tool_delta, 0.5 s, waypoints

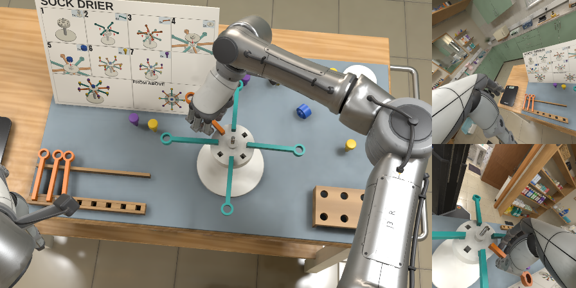R -1 995 425, -3 100 0, -69 -1 -72, 18, tips 16 33 134, 25 68 135, 6 67 136, -11 68 132. L -282 682 157, 0 100 0, 64 0 -77, 104, tips 9 10 133, 25 -112 135, 6 -113 135, -11 -113 131. Base. Camera 1165, 0 94 35, 100 -1 0

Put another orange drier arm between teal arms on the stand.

R482533460501501509499t500501500i500500500m500500500r500500499 L500500500500500500500 B500500500
